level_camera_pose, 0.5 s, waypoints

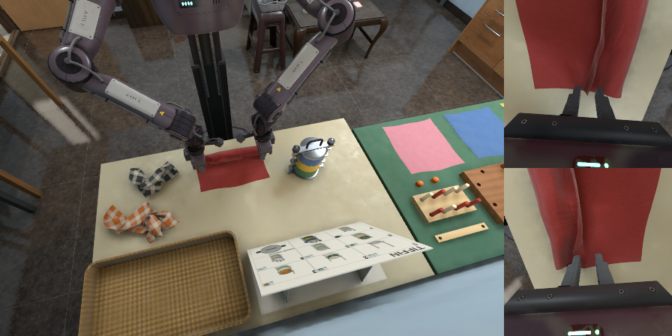R -195 815 487, 0 100 1, 24 1 -97, 24. L 44 815 545, 0 100 0, -24 0 97, 24. Base. Camera 844, 1 86 51, 100 -1 0
R451704372500600501524501403024 L511704386500600500476500597024 B500500500

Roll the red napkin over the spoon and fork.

R452695372500600500524500403040 L511695386500600500477500597040
